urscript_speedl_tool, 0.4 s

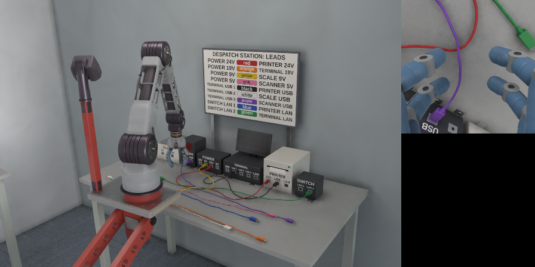R -149 780 1897, 0 100 0, -100 0 -6, 44, tips 18 -30 147, 18 30 146, -18 30 147, -18 -30 146. Base. Camera 1661, -1 31 95, 100 4 0

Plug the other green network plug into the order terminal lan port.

speedl(in_tool([0.107, 0.033, 0.020, -0.01, 0.00, -1.17]), a=5)
rq_move(165)
set_thumb([0.000, 0.000, 0.000])
set_index([0.000, 0.000, 0.000])
set_middle([0.000, 0.000, 0.000])
set_ring([0.000, 0.000, 0.000])
set_base([0.000, 0.000, 0.000])
